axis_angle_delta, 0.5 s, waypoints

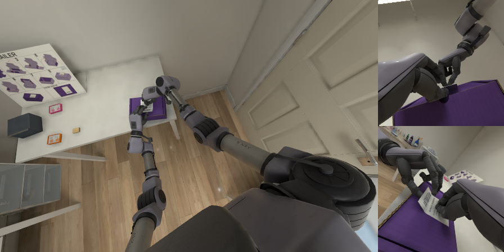R 661 -7 883, 15 31 -94, 39 85 34, 0, tips 15 47 122, 21 52 126, 5 47 123, -12 43 56, -28 40 51. L 620 24 897, 64 -65 -41, -46 10 -88, 20, tips 14 -26 124, 22 -61 125, 5 -62 125, -11 -40 65, -27 -38 59. Base. Camera 205 -27 1583, 27 -16 -95, -52 -86 0

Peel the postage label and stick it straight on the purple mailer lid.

right position: -0.3 0.0 -0.9; rotation: 0.01 0.99 0.13 0.6; gripper: 0.1; thumb: 0.6 3.2 -2.2; index: -0.2 -2.5 -1.3; middle: 0.0 -1.7 -1.1; ring: 0.0 0.0 0.0; little: 0.0 0.0 0.0
left position: -1.6 0.7 0.0; rotation: -0.24 0.84 -0.48 0.1; gripper: 1.6; thumb: 0.4 -0.5 -0.1; index: 0.0 0.0 0.1; middle: 0.0 0.0 0.0; ring: 0.0 0.0 0.0; little: 0.0 0.0 0.0
base: 0.0 0.0 0.0
